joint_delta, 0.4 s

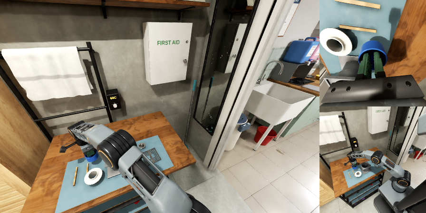R joints -27 55 57 0 67 105, 600 274 114, 2 1 -100, 98 21 2, 11. Torso joints 530. Base. Camera 18 124 728, 73 -40 -55, -48 -88 0

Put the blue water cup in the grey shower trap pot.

R524361622499519552489 B500500500
